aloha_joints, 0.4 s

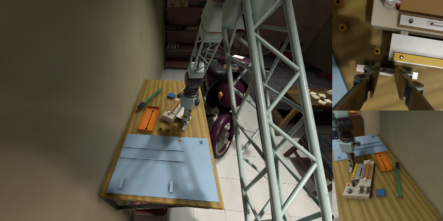R joints -10 43 111 0 25 -56, 743 123 50, 0 0 -100, 91 -41 0, 35. Torso joints 144. Camera 64 217 760, 73 6 -68, 9 -100 0
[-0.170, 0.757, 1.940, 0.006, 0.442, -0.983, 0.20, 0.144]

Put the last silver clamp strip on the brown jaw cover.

[-0.208, 0.709, 1.791, 0.003, 0.645, -0.943, 0.13, 0.145]
